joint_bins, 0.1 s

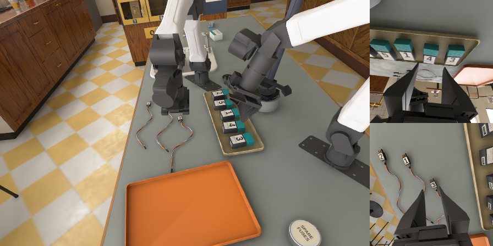R joints 40 21 94 76 97 -13, 287 -148 900, -8 -22 -97, -80 59 -7, 36. L joints 74 -11 127 41 108 34, 167 44 903, 40 -27 -87, 58 81 2, 57. Camera 579 402 1341, -37 -66 -65, -81 57 -12

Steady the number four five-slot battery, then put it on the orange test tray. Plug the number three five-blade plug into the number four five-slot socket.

132 133 126 129 130 119 122 130 131 127 128 129 129 194
